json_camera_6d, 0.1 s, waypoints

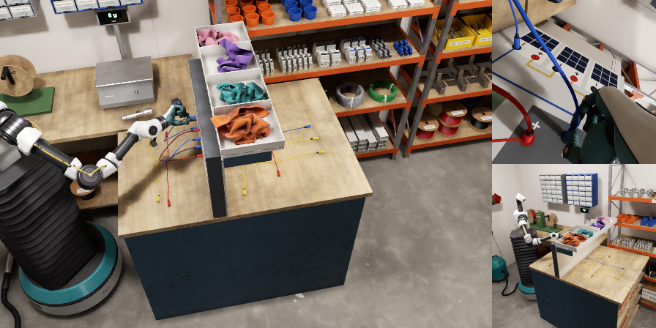R -252 -213 2148, 97 -1 26, -18 -72 67, 0, tips 18 35 106, 20 54 108, 7 43 71, -10 41 64, -21 39 58. Base. Camera 1691, -3 -68 -73
{"arm": {"position": [-0.252, -0.213, 2.148], "rotation": [-0.178, 0.697, 0.695, -0.183, -0.717, 0.672], "gripper": 0.000, "thumb": [0.018, 0.035, 0.106], "index": [0.020, 0.054, 0.108], "middle": [0.007, 0.043, 0.071], "ring": [-0.010, 0.041, 0.064], "little": [-0.021, 0.039, 0.058]}, "base": [0.000, 0.000, 0.000]}

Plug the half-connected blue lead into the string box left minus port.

{"arm": {"position": [-0.237, -0.213, 2.147], "rotation": [-0.186, 0.698, 0.692, -0.184, -0.716, 0.673], "gripper": 0.000, "thumb": [0.019, 0.047, 0.100], "index": [0.021, 0.044, 0.101], "middle": [0.007, 0.043, 0.067], "ring": [-0.010, 0.040, 0.059], "little": [-0.020, 0.039, 0.055]}, "base": [0.001, -0.001, 0.000]}
